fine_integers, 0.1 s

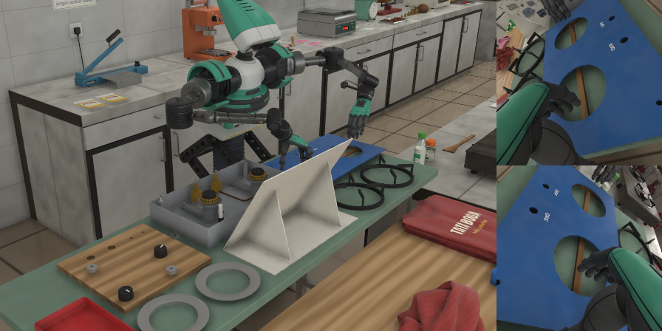R 482 -200 63, 0 0 -100, 23 97 0, 84, tips 15 -3 124, 21 96 126, 4 96 125, -12 97 122, -28 97 106. L 483 220 70, 0 0 -100, -23 97 0, 84, tips 15 3 125, 21 -96 125, 4 -97 125, -12 -97 122, -28 -98 106. Base. Camera 1605 -1723 872, -61 69 -40, 75 66 0
48220,-19953,6300,-3562,-31173,-46,8410,1486,-288,12429,2102,9608,12579,413,9635,12534,-1220,9677,12176,-2805,9728,10604,48311,21983,7022,-3637,31161,-56,8415,1510,265,12465,2094,-9624,12517,410,-9677,12524,-1241,-9721,12156,-2812,-9768,10581,0,0,0

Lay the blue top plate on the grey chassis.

48185,-20105,5883,-3494,-31180,-46,8444,1501,-311,12425,2108,9627,12576,414,9654,12534,-1223,9659,12178,-2806,9736,10602,48177,21736,6553,-3640,31163,-53,8458,1527,305,12461,2090,-9641,12514,410,-9719,12523,-1245,-9784,12160,-2814,-9821,10578,4,3,0
